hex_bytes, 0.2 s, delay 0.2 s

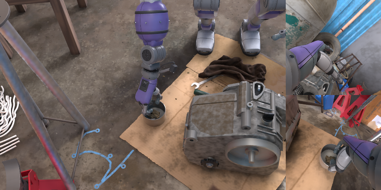R -62 1057 682, 21 98 -4, -62 10 -78, 15, tips 17 25 107, 18 65 108, 7 44 70, -10 41 62. L 343 689 619, -76 9 -64, -64 11 76, 96, tips 15 12 123, 21 -106 124, 4 -106 125, -13 -107 122. Camera 1110, -8 81 58, 100 10 0

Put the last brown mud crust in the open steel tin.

8327E66D97EE8287FADF98008008008008008008007FD80E800800800800800800800800800000800800800800800800800800800800800800
